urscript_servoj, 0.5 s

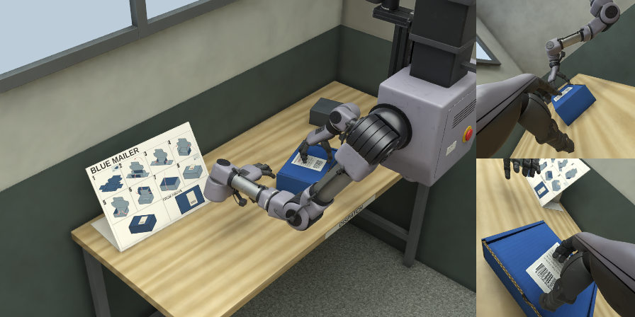R joints 6 -2 101 17 -77 -32, 488 -206 100, -3 -1 -100, 84 54 -3, 70, tips 15 1 123, 24 87 125, 5 85 125, -14 86 122, -36 87 109. L joints 24 5 70 77 -95 -87, 501 85 132, -2 -58 -81, 3 81 -58, 90, tips 15 6 124, 25 -99 125, 5 -99 125, -15 -99 121, -38 -94 107. Torso joints 595. Base. Camera -584 1384 1451, 55 -60 -58, -74 -67 -1
servoj([0.0972, -0.0341, 1.7651, 0.2939, -1.3431, -0.5601]) # right
rq_move(68) # right
set_thumb([0.015, 0.001, 0.123]) # right
set_index([0.024, 0.087, 0.125]) # right
set_middle([0.005, 0.085, 0.125]) # right
set_ring([-0.014, 0.086, 0.122]) # right
set_little([-0.036, 0.087, 0.109]) # right
servoj([0.4236, 0.0848, 1.2216, 1.3469, -1.6540, -1.5249]) # left
rq_move(16) # left
set_thumb([0.015, 0.006, 0.124]) # left
set_index([0.025, -0.099, 0.125]) # left
set_middle([0.005, -0.099, 0.125]) # left
set_ring([-0.015, -0.099, 0.121]) # left
set_little([-0.038, -0.094, 0.107]) # left
set_torso([0.595])
set_base([0.000, 0.000, 0.0000])

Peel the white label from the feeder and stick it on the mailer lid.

servoj([0.0976, -0.0369, 1.7698, 0.2716, -1.3768, -0.5610]) # right
rq_move(38) # right
set_thumb([0.015, 0.000, 0.124]) # right
set_index([0.025, 0.095, 0.125]) # right
set_middle([0.005, 0.099, 0.125]) # right
set_ring([-0.015, 0.093, 0.122]) # right
set_little([-0.037, 0.091, 0.108]) # right
rq_move(15) # left
set_thumb([0.015, 0.007, 0.124]) # left
set_ring([-0.016, -0.098, 0.121]) # left
set_little([-0.038, -0.097, 0.106]) # left
